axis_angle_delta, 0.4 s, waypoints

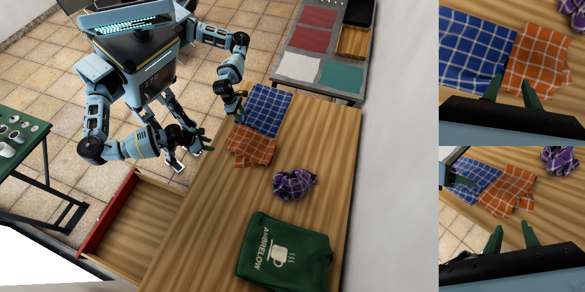R 556 -128 958, 37 56 -74, 83 -55 0, 39. L 562 125 914, 48 14 -87, 28 -96 0, 43. Base. Camera 958 -490 1852, -35 37 -86, 78 62 -5

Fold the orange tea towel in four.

right position: 0.0 0.0 0.0
left position: -0.8 -0.6 -6.8; rotation: 0.30 -0.95 0.03 3.1; gripper: 4.0
base: 0.0 0.0 0.0
